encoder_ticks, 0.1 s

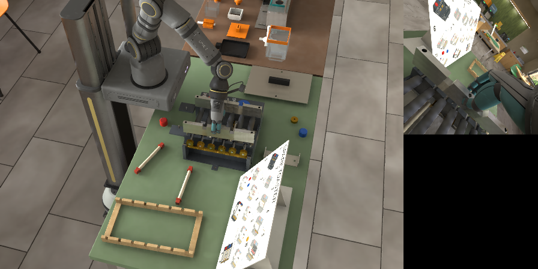R joints 39 17 25 124 -63 49 120, 391 -195 167, 0 0 -100, 2 -100 0, 9, tips 11 29 104, 17 51 104, 3 51 105. Torso joints 587. Base. Camera 668 -1268 1458, -19 61 -77, 96 27 -3
2494,2244,2330,3460,1330,2600,3417,9,11,29,104,17,51,104,3,51,105,587,0,0,2048

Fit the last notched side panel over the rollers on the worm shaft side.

2488,2255,2325,3462,1316,2596,3434,0,12,42,100,17,44,102,3,45,102,587,0,0,2048
